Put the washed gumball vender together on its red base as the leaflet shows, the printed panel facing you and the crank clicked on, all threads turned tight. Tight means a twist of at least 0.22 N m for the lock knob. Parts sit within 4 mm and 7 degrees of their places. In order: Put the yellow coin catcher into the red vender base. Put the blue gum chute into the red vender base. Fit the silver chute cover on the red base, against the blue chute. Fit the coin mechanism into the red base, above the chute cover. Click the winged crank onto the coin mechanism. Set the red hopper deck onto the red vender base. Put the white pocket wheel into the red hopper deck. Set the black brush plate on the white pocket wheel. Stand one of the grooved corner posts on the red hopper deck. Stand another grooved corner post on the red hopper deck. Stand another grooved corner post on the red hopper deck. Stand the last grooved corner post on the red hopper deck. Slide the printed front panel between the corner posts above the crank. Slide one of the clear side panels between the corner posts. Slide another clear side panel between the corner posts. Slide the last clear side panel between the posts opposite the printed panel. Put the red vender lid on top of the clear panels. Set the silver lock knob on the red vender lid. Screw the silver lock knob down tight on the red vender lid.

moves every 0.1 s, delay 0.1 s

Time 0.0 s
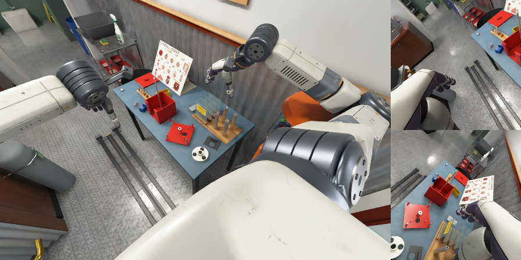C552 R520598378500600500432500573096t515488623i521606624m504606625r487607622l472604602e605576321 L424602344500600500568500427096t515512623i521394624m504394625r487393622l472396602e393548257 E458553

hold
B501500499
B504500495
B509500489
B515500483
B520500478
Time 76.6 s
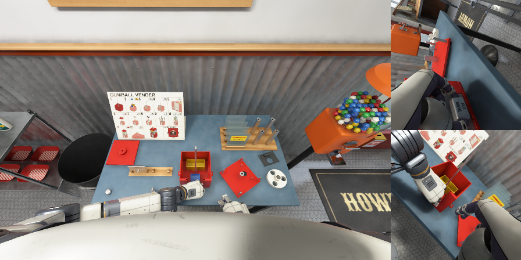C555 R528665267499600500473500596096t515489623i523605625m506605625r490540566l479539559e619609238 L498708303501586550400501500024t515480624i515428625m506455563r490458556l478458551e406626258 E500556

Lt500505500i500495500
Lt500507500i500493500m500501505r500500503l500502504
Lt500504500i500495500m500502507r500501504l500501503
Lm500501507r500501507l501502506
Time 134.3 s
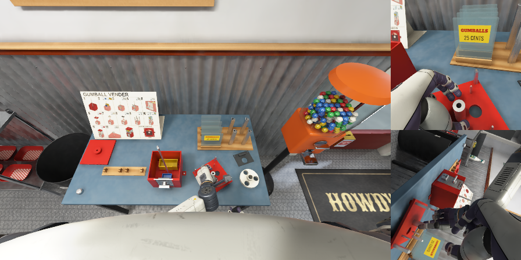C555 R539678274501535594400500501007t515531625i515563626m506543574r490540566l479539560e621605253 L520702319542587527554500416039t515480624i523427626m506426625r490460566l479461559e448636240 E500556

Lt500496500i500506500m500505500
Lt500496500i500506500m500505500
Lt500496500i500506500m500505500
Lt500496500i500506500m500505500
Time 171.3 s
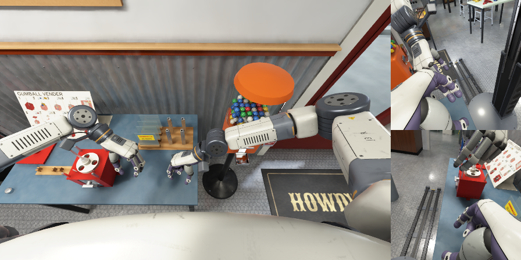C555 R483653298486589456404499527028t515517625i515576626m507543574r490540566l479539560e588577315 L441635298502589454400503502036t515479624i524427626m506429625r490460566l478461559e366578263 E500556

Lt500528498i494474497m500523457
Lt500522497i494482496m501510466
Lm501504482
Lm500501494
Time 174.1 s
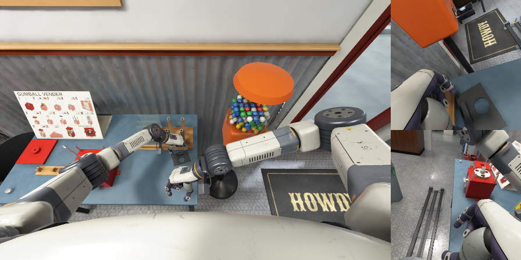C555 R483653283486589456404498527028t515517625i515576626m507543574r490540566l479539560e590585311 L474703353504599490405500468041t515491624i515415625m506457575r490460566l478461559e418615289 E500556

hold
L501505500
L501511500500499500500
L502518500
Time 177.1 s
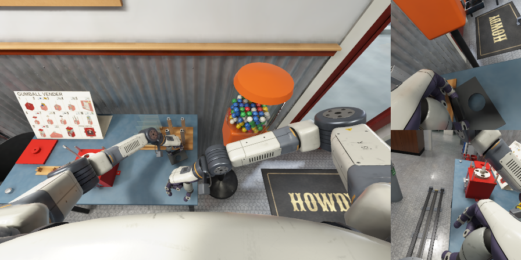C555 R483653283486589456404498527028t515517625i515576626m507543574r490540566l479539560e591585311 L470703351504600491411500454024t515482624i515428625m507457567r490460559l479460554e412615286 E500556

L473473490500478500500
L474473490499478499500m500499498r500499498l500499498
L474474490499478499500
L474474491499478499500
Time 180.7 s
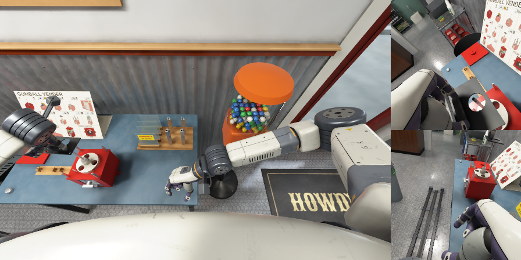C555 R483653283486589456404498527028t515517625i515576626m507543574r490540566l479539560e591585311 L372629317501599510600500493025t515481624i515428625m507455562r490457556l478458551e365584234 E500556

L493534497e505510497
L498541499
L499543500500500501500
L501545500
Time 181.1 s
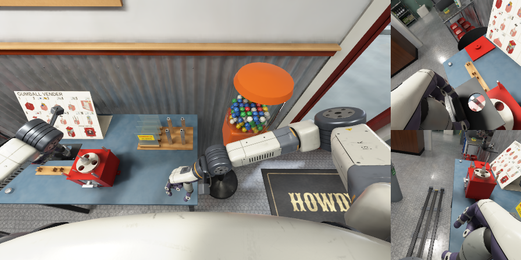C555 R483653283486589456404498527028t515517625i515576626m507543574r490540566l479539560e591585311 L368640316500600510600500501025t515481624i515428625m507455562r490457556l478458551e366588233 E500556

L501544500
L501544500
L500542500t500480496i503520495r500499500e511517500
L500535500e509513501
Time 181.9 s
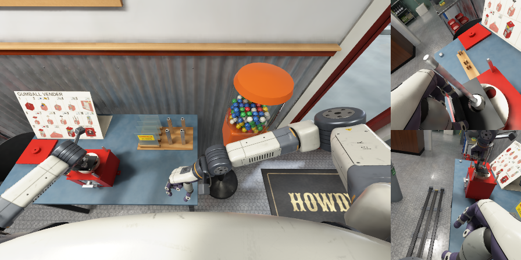C555 R483653283486589456404498527028t515517625i515576626m507543574r490540566l479539560e591585311 L369668316500600510600500501025t513481624i515428625m507455562r490457556l478458551e374601233 E500556

hold
Lt503480496
L500501499501499500500
L500503499503498499500
L500505499504498499500
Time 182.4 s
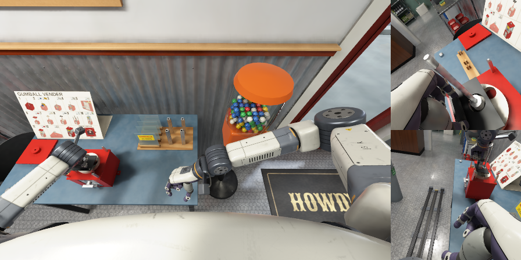C555 R483653283486589456404498527028t515517625i515576626m507543574r490540566l479539560e591585311 L368668316500599511600500502025t514481624i515428625m507455562r490457556l478458551e374601232 E500556

L499505500
L500505500
L500506500
L500506500
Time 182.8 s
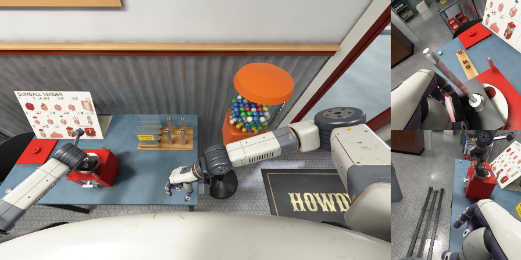C555 R483653283486589456404498527028t515517625i515576626m507543574r490540566l479539560e591585311 L368670316500599514600499503025t514481624i515428625m507455562r490457556l478458551e375602231 E500556

L500505500
L500504500
hold
L500501500
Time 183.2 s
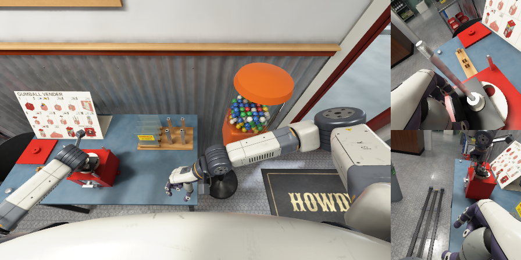C555 R483653283486589456404498527028t515517625i515576626m507543574r490540566l479539560e591585311 L368672316500599514600499503025t514481624i515428625m507455562r490457556l478458551e376603231 E500556

hold
hold
L500503500
L500505500
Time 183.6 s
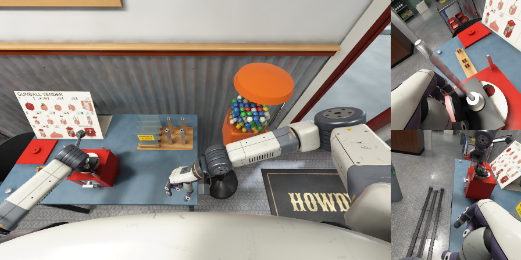C555 R483653283486589456404498527028t515517625i515576626m507543574r490540566l479539560e590585311 L368672316500599514600500503025t514481624i515428625m507455562r490457556l478458551e376603231 E500556

L500507500
L500506500
L500504500
Lt503479495
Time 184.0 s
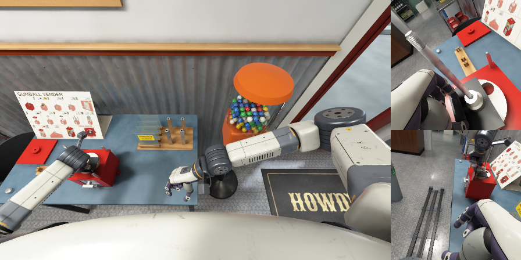C555 R483653283486589456404498527028t515517625i515576626m507543574r490540566l479539560e591585311 L368675316500599514600500503025t514481624i515428625m507455562r490457556l478458551e377604232 E500556

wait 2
Lt501490498i501510498
Lt500501500i500501500
Lt500502500i500498500
Lt500504500i500496500
hold
L500501500i500497500
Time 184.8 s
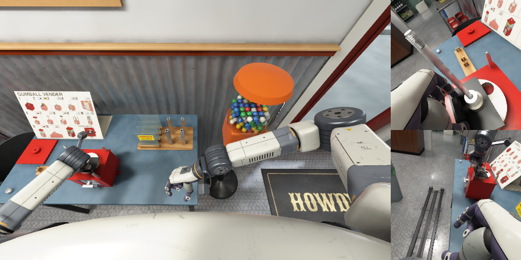C555 R483653283486589456404498527028t515517625i515576626m507543574r490540566l479539560e590585311 L368675316500599514600500503029t514484624i515425625m507455562r490457556l478458551e377604232 E500556

Lt500502500
Lt500502500i500498500
hold
Li500498500
Lt500502500
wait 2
L500494500
L500486500
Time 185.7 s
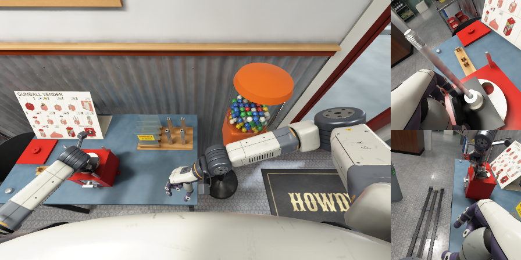C555 R483653283486589456404498527028t515517625i515576626m507543574r490540566l479539560e590585311 L368675316500599514600500503034t514487624i515423625m507455562r490457556l478458551e377604232 E500556

L501476500t501499500m500501503r500501502l500501501
L506472499t501495500i500502500m500502512r500503510l501503509e490487499
L517477498500506500500t501494500i500505500m500501511l501502508
L529486496499512500500t501496500i500502500r500501507l501501506
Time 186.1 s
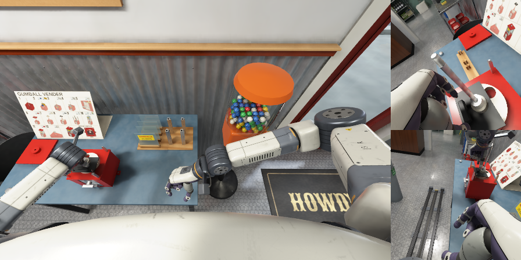C555 R483653283486589456404498527028t515517625i515576626m507543574r490540566l479539560e591585311 L370666316500599514600500503030t514485624i515423625m507457570r490459562l478461556e375601231 E500556

L542495495498518500500t501494500i501506500r500500502
L550498496498520500500t500501500i500499500
L555500501498521500500t500501500e505508505
L557500507498521500500e508513511
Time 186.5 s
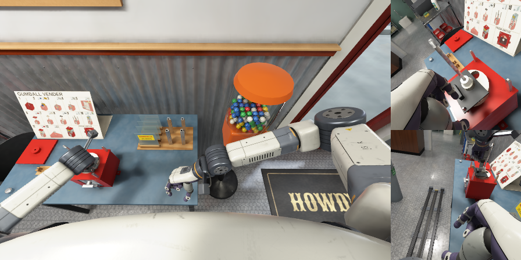C555 R483653283486589456404498527028t515517625i515576626m507543574r490540566l479539560e591585311 L386664314503599511598500480025t515481624i515426625m507456574r490460566l479461559e374600230 E500556

L552500514499521501500e510515516
L547501517499521501500
L544501521499522501500
L545500523498522501500
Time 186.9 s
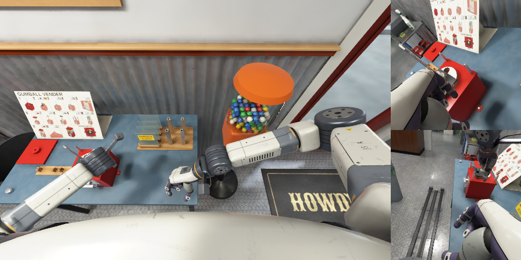C555 R483653283486589456404498527028t515517625i515576626m507543574r490540566l479539560e590585311 L404664319504600509590500456027t515483624i515424625m507456574r490460566l479461559e377605235 E500556

L547500526499522501500
L547500528499521501500
L547500529499521501500e518515531
L547500530499521501500e518512532
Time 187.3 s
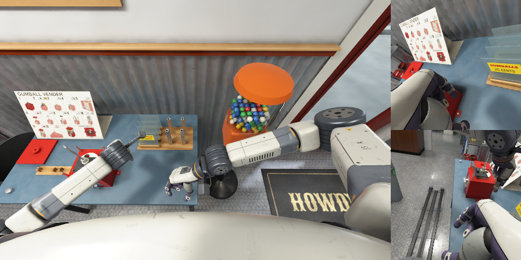C555 R483653283486589456404498527028t515517625i515576626m507543574r490540566l479539560e590585311 L424664330504600505571501430027t515483624i515424625m507456574r490460566l479461559e384612244 E500556

L545501530499522501500
L542501530499521500500
R500501500 L538502530499521501500
L536503533499521501500
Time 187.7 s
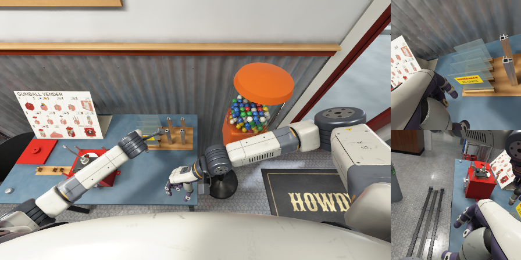C555 R483653283486589456404498527028t515517625i515576626m507543574r490540566l479539560e590585311 L440664341504600502549500413027t515483624i515424625m507456574r490460566l479461559e391617257 E500556

L534506539499522501500
L532509545500521501500
L526511549500521501500e520494538
L521512548500520501500e518491537
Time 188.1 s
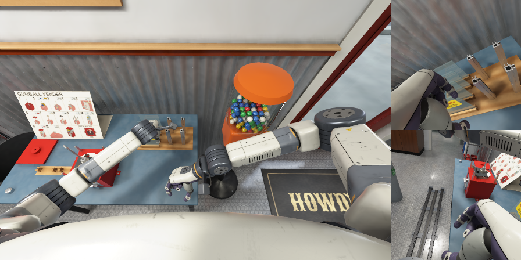C555 R483653283486589456404498527028t515517625i515576626m507543574r490540566l479539560e590585311 L453667357502600500522500402027t515483624i515424625m507456574r490460566l479461559e399618270 E500556

L514510541500517501500
L510508530501513501500
L504504517501507500500
hold
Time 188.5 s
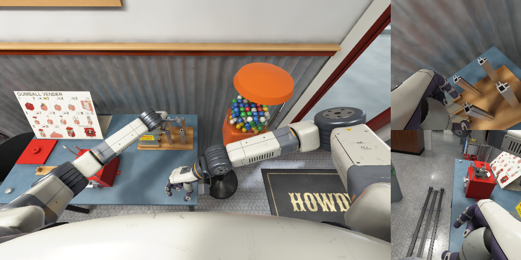C555 R483653283486589456404498527028t515517625i515576626m507543574r490540566l479539560e590585310 L458670370500600499502499400027t515483624i515424625m507456574r490460566l479461559e405614282 E500556

hold
hold
L500500500
L500503500
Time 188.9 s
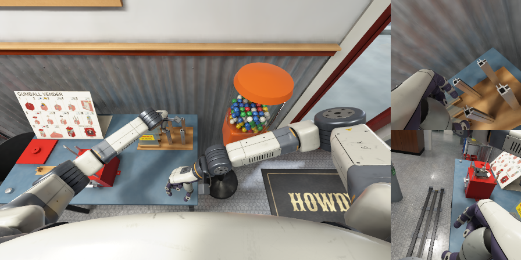C555 R483653283486589456404498527028t515517625i515576626m507543574r490540566l479539560e591585311 L458671372500600500500500400027t515483624i515424625m507456574r490460566l479461559e406614283 E500556

L500509500
L500516499
L500520499
L500520499
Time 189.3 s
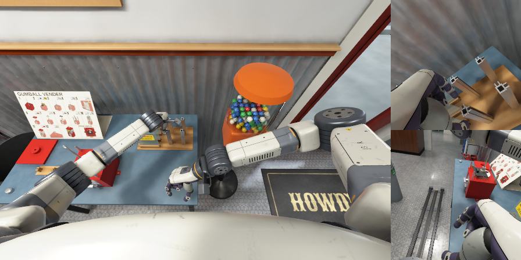C555 R483653283486589456404498527028t515517625i515576626m507543574r490540566l479539560e590585311 L458675372500600500500500400027t515483624i515424625m507456574r490460566l479461559e407615283 E500556

L500516500
L501510500
hold
L500501500
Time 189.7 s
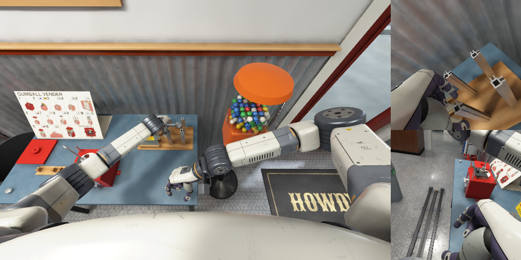C555 R483653283486589456404498527028t515517625i515576626m507543574r490540566l479539560e590585311 L459680372501600500500500400027t515483624i515424625m507456574r490460566l479461559e409617282 E500556

hold
L499500500500500501500t500495500i500504500
hold
Li500504500
Lt500496500i500504500
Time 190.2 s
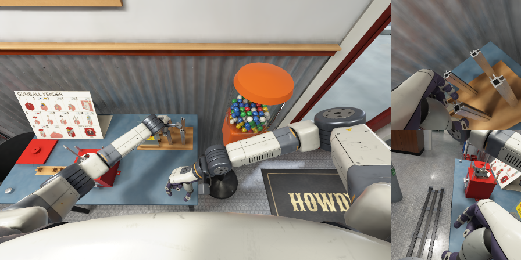C555 R483653283486589456404498527028t515517625i515576626m507543574r490540566l479539560e591585311 L458680372500600500500500400023t515479624i515427625m507456574r490460566l479461559e409617282 E500556

Li500504500
Lt500497500i500504500
Lt500497500i500504500
Lt500497500i500504500
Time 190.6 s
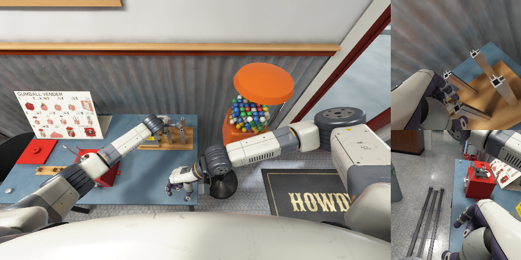C555 R483653283486589456404498527028t515517625i515576626m507543574r490540566l479539560e590585311 L458680372500600500500500400017t515476624i515431625m507456574r490460566l479461559e409617282 E500556

Lt500497500i500504500
Lt500496500i500504500
Li500504500
Lt500496500i500504500
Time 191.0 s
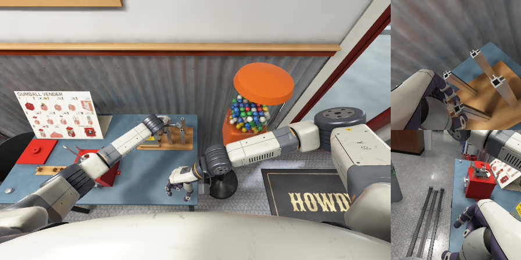C555 R483653283486589456404498527028t515517625i515576626m507543574r490540566l479539560e590585311 L458680372500600500500500400010t515471624i515437625m507456574r490460566l479461559e409617282 E500556

Lt499500500i500501500
Lt500494498i501506498m500500499r500500499l500500499
Lt501488497i502512496m500500497r500500497l500500497
Lt502485495i502514495l501500497
L500497500m500500497r500500497
L500492500t501485495i502514495m500500497r500500497l501499498
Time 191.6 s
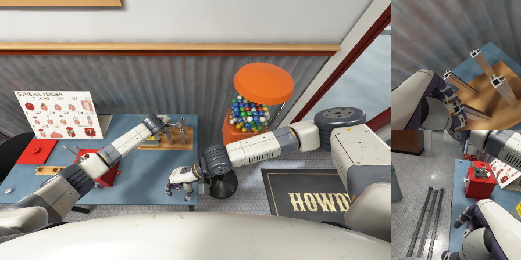C555 R483653283486589456404498527028t515517625i515576626m507543574r490540566l479539560e590585311 L458680372500600500500500400007t515469624i515439625m507456571r490460563l479461557e409617282 E500556

L500483500t501486496m500500497l501500498
L500475500m500500497r500500497l500500498
L498469499500502500500m500500497l500500498
L495467495500504500500t502485496m500500497r500499497l500500498e480488501
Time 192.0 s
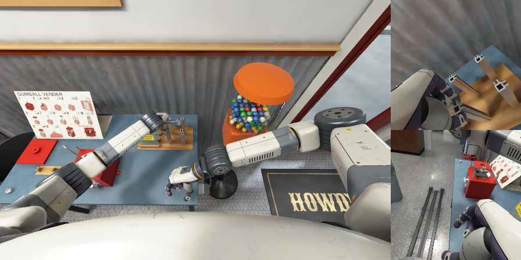C555 R483653283486589456404498527028t515517625i515576626m507543574r490540566l479539560e590585311 L458675372500600500500500400007t515469624i515439625m507456568r490460560l479461554e407616282 E500556

L487465488500509500500
L479461480500514500500m500500497r500499498l500499498
L472457474500519499500
L470455471499520499500
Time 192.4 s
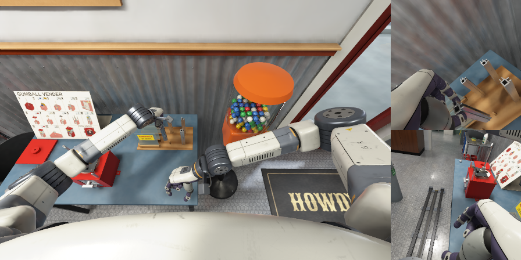C555 R483653283486589456404498527028t515517625i515576626m507543574r490540566l479539560e590585311 L453659366499600501487501401007t515469624i515439625m507456564r490459557l479460552e396610280 E500556

L469455471499521500500m500499499r500499499l500499499
L469455472499521500500
L468458474500521499500
L463461475500521499500r499499499l500499500
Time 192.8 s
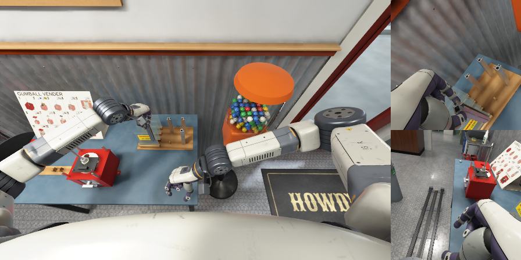C555 R483653283486589456404498527028t515517625i515576626m507543574r490540566l479539560e591585311 L441642355499600500461500408007t515469624i515439625m507455563r490458556l478459551e379596273 E500556

L459467478499522499500
L455473482499522500500
L450479486499521500500
L446486490500521500500
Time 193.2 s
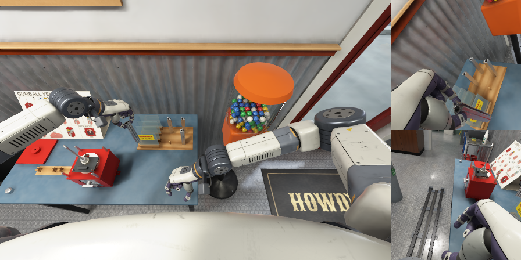C555 R483653283486589456404498527028t515517625i515576626m507543574r490540566l479539560e591585311 L426630347499600500436500423007t515469624i515439625m507455563r490457556l478458551e366579262 E500556

L442492493500521499500
L440495495500521499500
L438498496499521499500
L439500497499521500500
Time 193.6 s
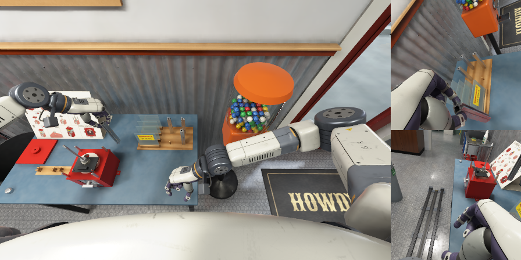C555 R483653283486589456404498527028t515517625i515576626m507543574r490540566l479539560e591585311 L404627344500600500418500443007t515469624i515439625m507455563r490457556l478458551e361570255 E500556

L439500498500521500500
L440500498500521501500
L439500497500521501500e507507521
L439501497500521501500e510508527
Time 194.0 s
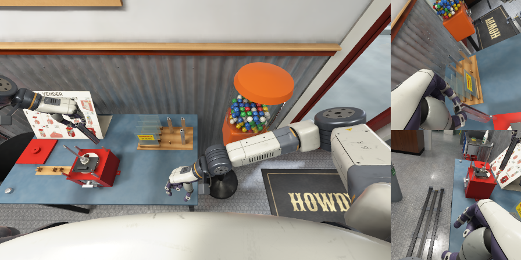C555 R483653283486589456404498527028t515517625i515576626m507543574r490540566l479539560e591585311 L383627343500600500407501464007t515469624i515439625m507455563r490457556l478458551e362571257 E500556

L441501497499520501500e513506534
L447502498499519501500
L459503499499515501500
L472506499499510501500
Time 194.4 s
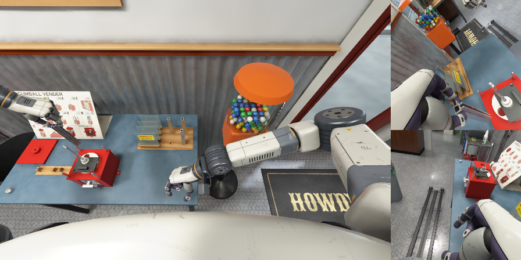C555 R483653283486589456404498527028t515517625i515576626m507543574r490540566l479539560e591585311 L361627341501600501401501489007t515469624i515439625m507455563r490457556l478458551e366574269 E500556

L484509499499506501500
L493511499
L499510500
L500506500
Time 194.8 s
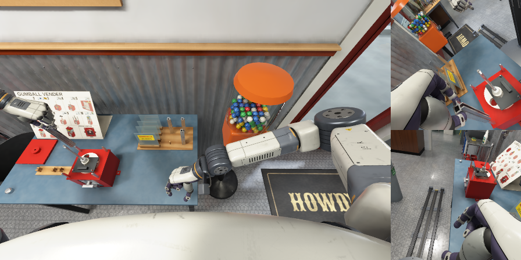C555 R483653283486589456404498527028t515517625i515576626m507543574r490540566l479539560e590585311 L353631340501600500400501500007t515469624i515439625m507455563r490457556l478458551e371574278 E500556

hold
hold
hold
L500500500
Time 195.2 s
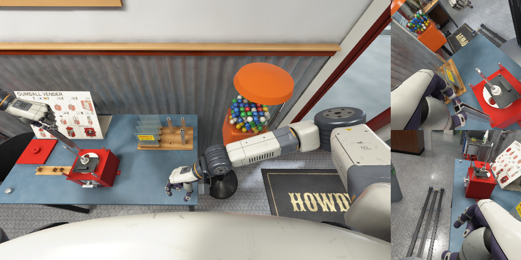C555 R483653283486589456404498527028t515517625i515576626m507543574r490540566l479539560e591585311 L353632341501600500400501499007t515469624i515439625m507455563r490457556l478458551e371575278 E500556

L500501500
L499502500500501500500
L499504500500502500500
L499504500500502500500
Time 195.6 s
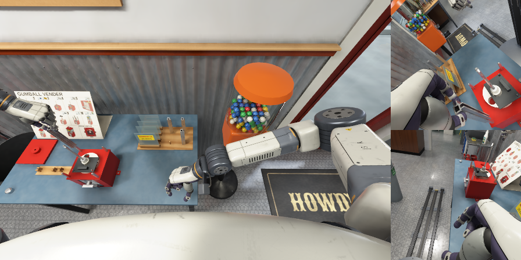C555 R483653283486589456404498527028t515517625i515576626m507543574r490540566l479539560e591585311 L353632341501600500400501500007t515469624i515439625m507455563r490457556l478458551e371575278 E500556

L499505500
L499505500500501501500
L500506500
L500506500
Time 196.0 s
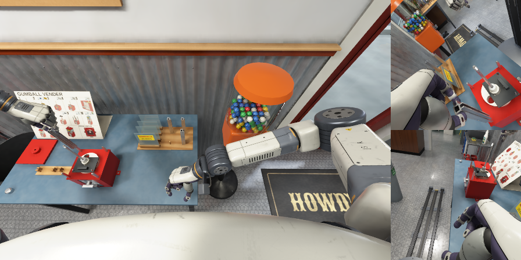C555 R483653283486589456404498527028t515517625i515576626m507543574r490540566l479539560e590585311 L352634341500600500400500502007t515469624i515439625m507455563r490457556l478458551e372575280 E500556

L500506500
L500499500
hold
hold
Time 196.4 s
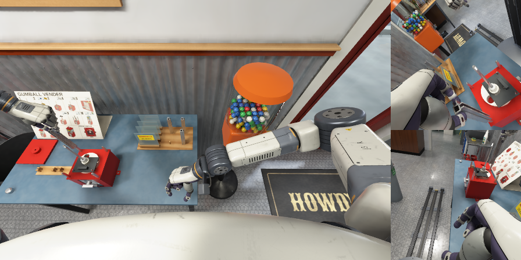C555 R483653283486589456404498527028t515517625i515576626m507543574r490540566l479539560e590585311 L352634341500600500400500502008t516469624i515439625m507455563r490457556l478458551e372575280 E500556

hold
hold
hold
L500498500
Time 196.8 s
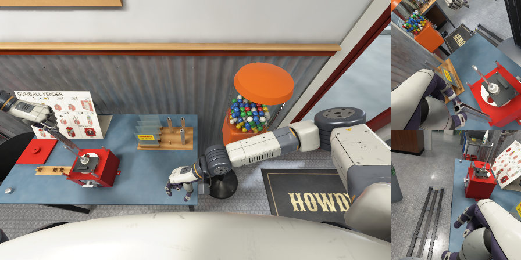C555 R483653283486589456404498527028t515517625i515576626m507543574r490540566l479539560e590585311 L352634341500600500400500502008t515469624i515439625m507455563r490457556l478458551e372575280 E500556

L500496501
L499494501
L500495500
L500496499
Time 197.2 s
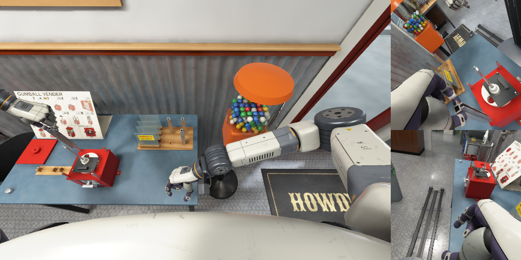C555 R483653283486589456404498527028t515517625i515576626m507543574r490540566l479539560e591585311 L352633341500600500400500502008t515469624i515439625m507455563r490457556l478458551e372575280 E500556

hold
hold
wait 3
L501501501
L502502501
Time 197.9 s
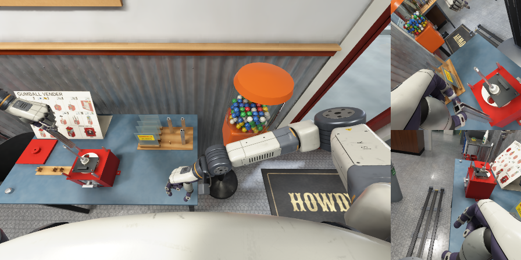C555 R483653283486589456404498527028t515517625i515576626m507543574r490540566l479539560e591585311 L352632340500600500400500502008t515469624i515439625m507455563r490457556l478458551e372575279 E500556

L502502501
hold
hold
hold
